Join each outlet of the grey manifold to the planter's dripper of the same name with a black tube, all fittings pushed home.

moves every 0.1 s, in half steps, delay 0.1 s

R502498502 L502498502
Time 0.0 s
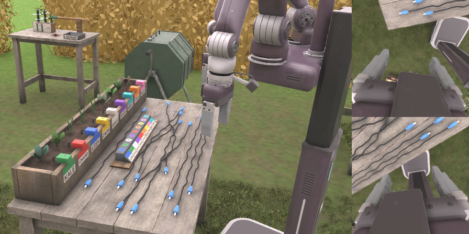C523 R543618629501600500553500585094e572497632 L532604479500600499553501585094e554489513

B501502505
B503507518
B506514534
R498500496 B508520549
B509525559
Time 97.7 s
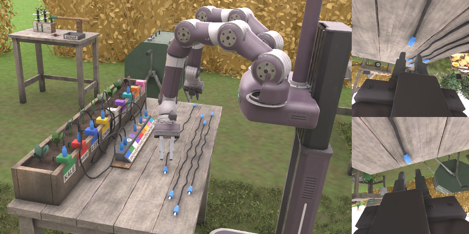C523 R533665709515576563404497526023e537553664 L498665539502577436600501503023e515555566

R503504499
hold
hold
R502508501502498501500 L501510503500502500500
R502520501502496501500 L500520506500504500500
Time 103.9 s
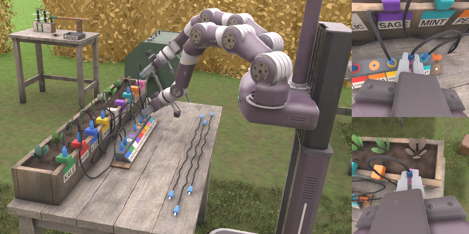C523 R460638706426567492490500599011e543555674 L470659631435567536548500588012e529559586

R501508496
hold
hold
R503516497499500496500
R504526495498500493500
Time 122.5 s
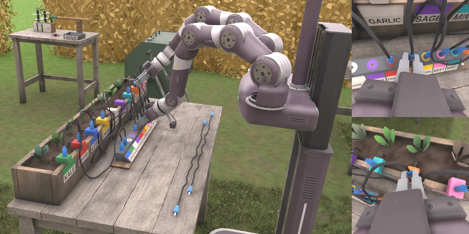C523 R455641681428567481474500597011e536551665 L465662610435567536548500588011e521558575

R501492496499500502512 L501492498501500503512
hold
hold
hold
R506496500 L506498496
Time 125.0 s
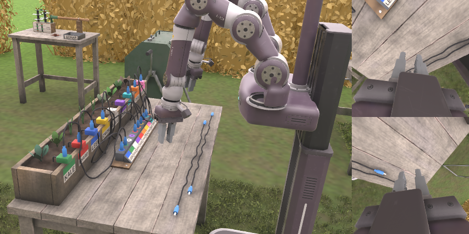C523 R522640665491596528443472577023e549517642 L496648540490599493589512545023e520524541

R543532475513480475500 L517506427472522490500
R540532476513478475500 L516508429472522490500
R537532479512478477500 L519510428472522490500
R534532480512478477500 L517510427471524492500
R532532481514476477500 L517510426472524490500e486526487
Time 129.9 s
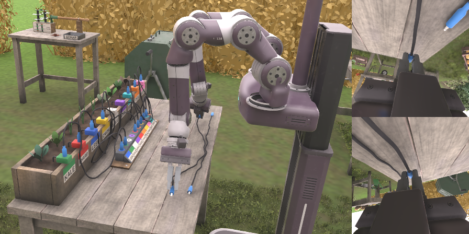C523 R536666652511581558405491530011e526550618 L503662492494585448600504495011e512544523

R458460492484518522500 L478458556526476511500
R457460489484518522500 L478460556528476512500
R459460490484518522500 L478462556528478512500
R456460491483516524500 L479464554527478514500
R455460491483516524500 L481466555528480516500
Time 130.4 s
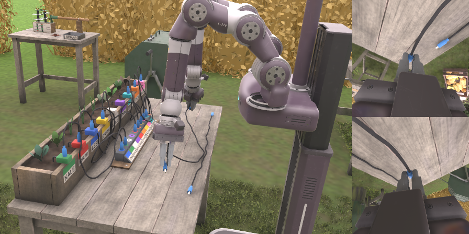C523 R524655649502590544415478549011e532534624 L497650508494595468597513518011e517529527

R453460490483516524500e516460514 L478466556528480516500e517480500
R451460489481514523500 L480468559528480516500
R447460488481512523500 L477468560528482516500
R447460488481512523500 L477468560528484516500
R445458487481512523500 L478468562528484516500
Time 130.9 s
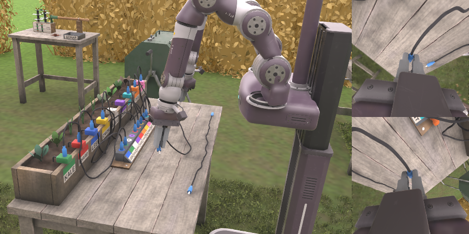C523 R508643646484595527431470566012e540522628 L489640525481598493589520542011e525518529

R443458487481510525500 L478470564528482516500
R441458486479510524500 L477472566530482517500
R439458485477510524500 L474472569531484515500e522498510
R435458486479508524500 L473474573531486515500e515500512
R434460483479506524500 L472478575531486515500
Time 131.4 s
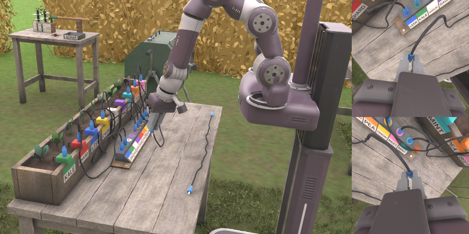C523 R493633642467594513444470577012e544518630 L483633541467594513578519559011e530516532

R430460482478506522500 L469478578533486516500
R427460483475504523500 L467482584533486516500
R426464483475504523500 L464488587530486517500
R422466481475502523500 L462500591530486517500
R419474478475500523500 L462512591528486516500
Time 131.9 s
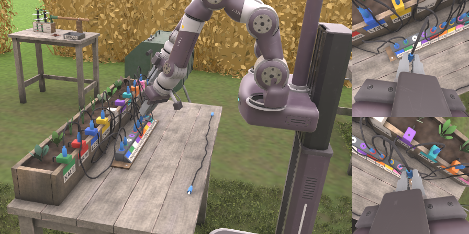C523 R473623637448585495455477586012e545518632 L474628564452581533567511573011e531519539

R416486479474500521500 L465530583524484515500
R418500480474500519500 L468550574523484514500
R429524480473498516500e476530509 L474566557519482513500e479592548
R443542482475500512500 L480576540513480511500
R462554489480500508500 L488576523507484509500
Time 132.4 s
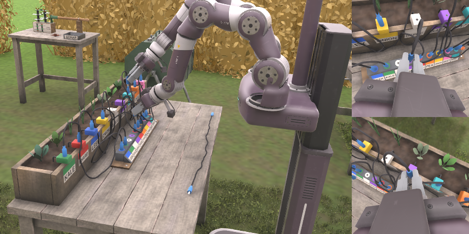C523 R451622631435572476458491590012e535529635 L463639585436566540554501584011e525537552

R481554493486500504500 L494568511504488508500
R495540496 L499546502
R501524496 L503526499
R505510498 L503512499
L503502499
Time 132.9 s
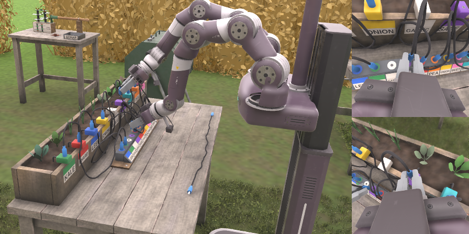C523 R445634629432566468458500591012e528542638 L461655589430561537546500589011e521554558

hold
hold
R503508499 L501508498
R503514499 L501514496
R503514499 L501514496
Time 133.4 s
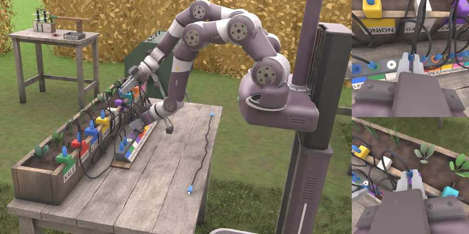C523 R445635629432566468458500591012e528543638 L461656589430561537546500589011e521555558

R503514499 L501514496
R503514499 L503514497501500498500
R503512499501500498500 L504514499
R503510499
hold
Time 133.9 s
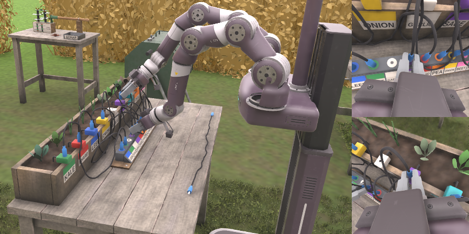C523 R445639629432566468458500591011e527546638 L461660588430561537546500589012e520559558

hold
R504516499499500496500 L502504501499500497500
R504526499
R506530500502500494500
R507534498503500492500 L502506501
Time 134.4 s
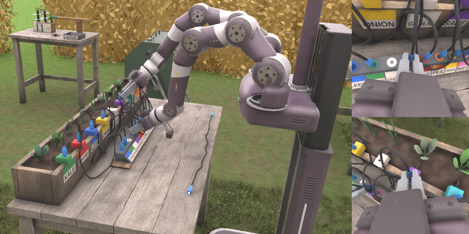C523 R445640629432566468457500590011e526548639 L461660588430561536546500589011e520559558

R507532498 L503512499497502497500
R507534498501500490500 L503518499498502495500
R507536498 L503524497498500493500
L505526498
R506538500 L505528498494500492500
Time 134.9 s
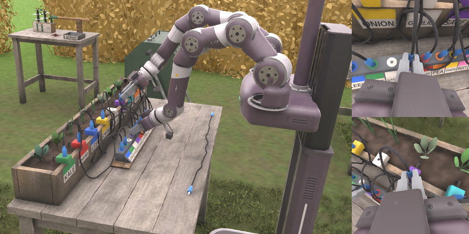C523 R445641629432566468457500590012e526549639 L461661588430561537546500589011e519560558

R504536499 L505528498
R504526499501502492500 L505528498
R502514501501502496500 L508528496
R500504500501500498500
R498496499
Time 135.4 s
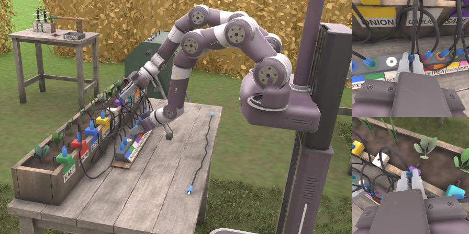C523 R445641629432566468458500591012e526549639 L461662588429560537546500589011e519561558

L508520496496500492500
R500494500500500500500 L505510498498500495500
L504502499499500497500
L502494501501500498500
L502494501500500500500
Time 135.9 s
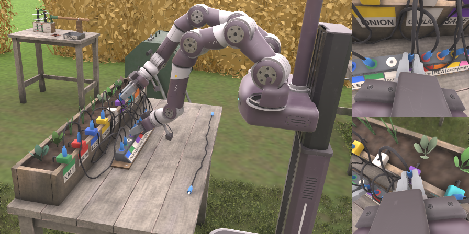C523 R445641629433567468458500591012e526548638 L461662588430561537546500589012e520560558

hold
hold
R501496498499500502511 L502492501502500501511
hold
L505498498
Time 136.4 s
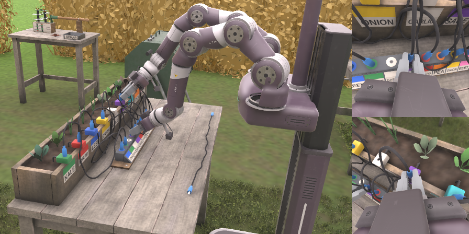C523 R445641629433567468458501591012e526547638 L461661589430561537546500589023e520560558

hold
R502498501
R509492503 L508494494
R517484506 L518484489
R528474510503500499500 L531472483499502497500
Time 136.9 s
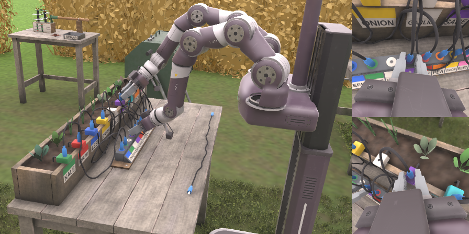C523 R445640630433566468458500591023e527546639 L462661588430561537546499589023e520559558

R541466516507498498500 L543466475497504490500
R552460520513498494500 L547464468496508482500
R557460524520496490500 L551468463494510475500
R563466526524496487500 L551474452491512471500
R569472528526496486500 L551478446487512470500
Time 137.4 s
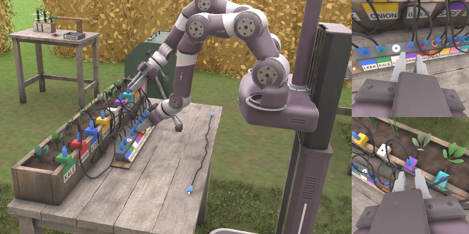C523 R458630636436573475456492589023e536530639 L474651580442572538552496586023e524541550

R570480529529496485500 L550484441483512471500
R572488531527496482500 L549488439480514472500
R572494531527494482500 L547490438478514473500
R572500531527494482500 L543494437474514476500
R574504532526494481500 L541498438471516479500
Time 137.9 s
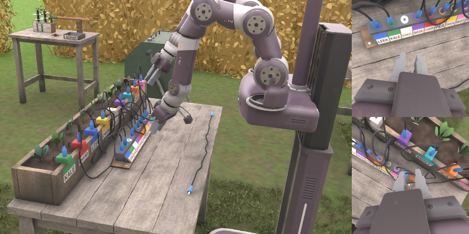C523 R475626644447585491450478584023e544520637 L486648565465588531560495580023e525530542

R572506531526494481500 L539498442470516481500
R572510531526494481500 L539500444472516484500
R572514531526494479500 L536504445471518486500
R570518529524492479500 L534504446469518485500
R569520528524492479500 L531504447469518485500
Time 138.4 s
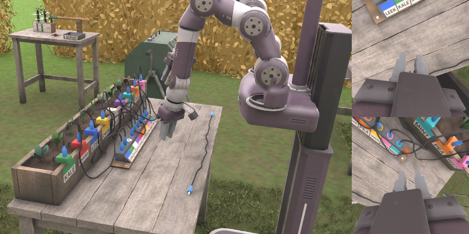C523 R496628654464593511440468573023e550514637 L497648548485599508573505568023e523524540

R568522530524492479500 L530506449471518486500
R566522529522490478500 L530508451471520486500
R567524527521490477500 L529508453471520486500
R566526529521490477500 L528510455470520488500
R564526529521488477500 L526510456472522488500
